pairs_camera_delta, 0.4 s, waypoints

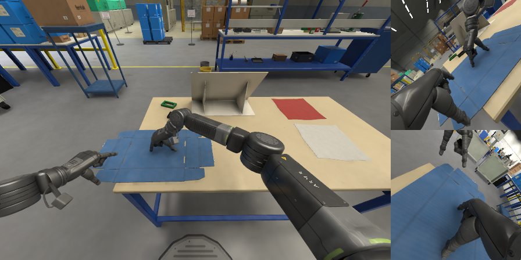R -161 98 641, -1 71 70, -100 0 -1, 74, tips 15 -15 121, 15 104 124, 6 44 74, -10 40 66, -21 39 59. L -347 146 511, 11 44 89, -33 86 -38, 71, tips 15 12 123, 15 -105 124, 6 -43 74, -10 -40 66, -21 -39 60. Base. Head 0 39. Camera 531, 0 -72 -70

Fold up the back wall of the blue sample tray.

R: position x=-17 y=+6 z=+0 rotation rx=+0.0 ry=+0.3 rz=-0.3 grip=+2 thumb thumb_x=+0 thumb_y=-1 thumb_z=+0 index index_x=+1 index_y=+2 index_z=+0 middle middle_x=+0 middle_y=+0 middle_z=+0 ring ring_x=+0 ring_y=+0 ring_z=+0 little little_x=+0 little_y=+0 little_z=+0 | L: position x=+0 y=+0 z=+0 grip=-1 thumb thumb_x=+0 thumb_y=+0 thumb_z=+1 index index_x=+1 index_y=+0 index_z=+0 middle middle_x=+0 middle_y=+0 middle_z=+1 ring ring_x=+0 ring_y=+0 ring_z=+0 little little_x=+0 little_y=+0 little_z=+0 | base forward=+0 left=+0 turn_left=+0.0
